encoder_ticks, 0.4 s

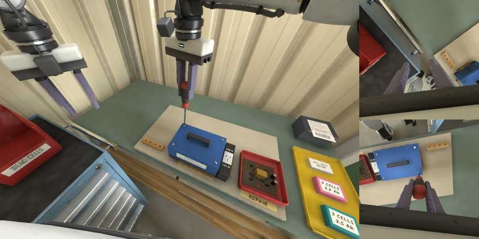R joints 120 -6 -109 53 -53 93 90, 507 40 266, 0 0 -100, 59 81 0, 29. L joints 119 67 -94 106 -73 108 83, 400 349 256, 0 0 -100, 68 -74 0, 53. Torso joints 376. Base. Head 8 45. Camera 150 11 498, 70 10 -71, 14 -99 0
3417,1985,805,2647,1447,3101,3068,29,3399,2814,975,3249,1217,3277,2993,53,376,0,0,2048,2138,2561

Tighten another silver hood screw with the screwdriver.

3387,1995,869,2650,1380,3130,2479,0,3399,2814,975,3249,1218,3278,2993,54,376,0,0,2048,2138,2561
